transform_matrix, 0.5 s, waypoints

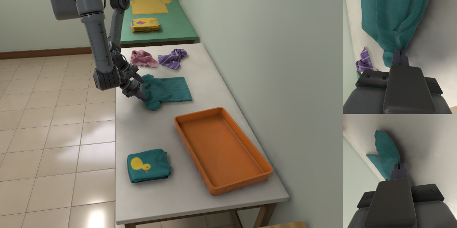R 262 -110 29, 65 -15 -74, -68 33 -66, 3. L 304 73 28, 65 -15 -75, -75 1 -66, 3. Base. Camera -60 -1334 933, 29 72 -63, 93 -37 0
right matrix: -0.342 -0.676 0.653 0.262 -0.933 0.326 -0.151 -0.110 -0.111 -0.661 -0.742 0.029; gripper: 0.003
left matrix: -0.104 -0.753 0.650 0.304 -0.989 0.009 -0.149 0.073 0.106 -0.658 -0.746 0.028; gripper: 0.003
base: 0.000 0.000 0.000

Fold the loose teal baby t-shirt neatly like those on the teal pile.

right matrix: -0.343 -0.675 0.654 0.262 -0.933 0.326 -0.152 -0.110 -0.110 -0.662 -0.741 0.029; gripper: 0.028
left matrix: -0.104 -0.753 0.650 0.304 -0.989 0.009 -0.148 0.073 0.106 -0.658 -0.745 0.029; gripper: 0.028
